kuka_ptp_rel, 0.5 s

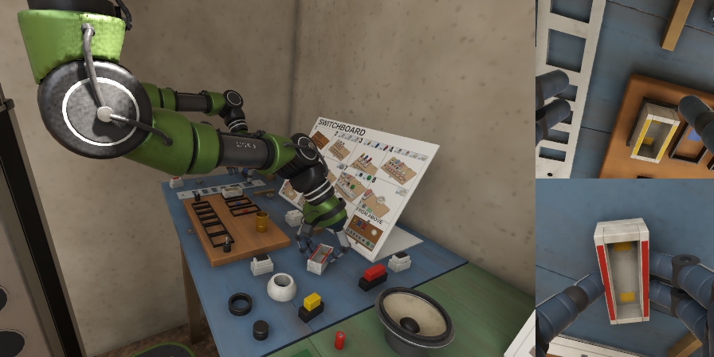R joints -8 -7 84 -40 -62 -93, 453 -228 847, 11 6 -99, -47 88 0, 26, tips 0 -21 144, 12 22 146, -12 22 146. L joints 7 0 86 40 -87 86, 461 195 894, 0 0 -100, 10 -99 0, 80, tips 0 49 145, 12 -48 147, -12 -48 146. Torso joints 816. Base. Camera 73 -599 1226, 49 79 -36, 85 -52 3

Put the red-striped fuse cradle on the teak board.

R: PTP_REL {A1 -6.84, A2 -1.34, A3 11.19, A4 0.51, A5 -14.64, A6 2.41}
R: GRIP(10.5)
L: GRIP(80.3)
